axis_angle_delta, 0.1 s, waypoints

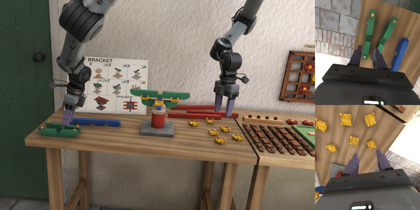R 71 -127 141, 0 0 -100, -100 0 0, 53. L 380 434 72, 14 22 -96, 85 -53 0, 35. Base. Camera -670 707 508, 79 -53 -32, -54 -84 7

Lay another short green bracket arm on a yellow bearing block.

right position: 0.0 0.0 0.1; rotation: -0.12 -0.53 0.84 0.1
left position: -0.1 0.1 -0.7
base: 0.0 0.0 0.0
